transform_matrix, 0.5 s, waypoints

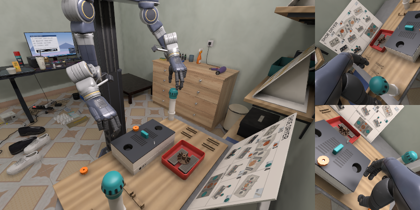R 415 -314 151, -1 -1 -100, 99 10 -1, 44, tips 15 17 124, 24 76 125, 7 76 126, -10 41 65, -22 40 58. L 410 89 240, 0 0 -100, -91 42 0, 88, tips 15 4 125, 24 -98 126, 7 -98 125, -10 -40 66, -21 -39 59. Base. Camera 864 -536 529, -59 65 -48, 73 69 4
right matrix: -0.103 0.995 -0.009 0.415 0.995 0.103 -0.005 -0.314 -0.004 -0.010 -1.000 0.151; gripper: 0.044; thumb: 0.015 0.017 0.124; index: 0.024 0.076 0.125; middle: 0.007 0.076 0.126; ring: -0.010 0.041 0.065; little: -0.022 0.040 0.058
left matrix: -0.425 -0.905 0.000 0.410 -0.905 0.425 -0.002 0.089 0.002 -0.001 -1.000 0.240; gripper: 0.088; thumb: 0.015 0.004 0.125; index: 0.024 -0.098 0.126; middle: 0.007 -0.098 0.125; ring: -0.010 -0.040 0.066; little: -0.021 -0.039 0.059
base: 0.000 0.000 0.000

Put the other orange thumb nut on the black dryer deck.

right matrix: -0.456 0.890 0.005 0.410 0.890 0.456 -0.001 -0.423 -0.003 0.004 -1.000 0.141; ring: -0.010 0.040 0.066; little: -0.022 0.039 0.060
left index: 0.024 -0.099 0.126; ring: -0.010 -0.040 0.065; little: -0.021 -0.039 0.058
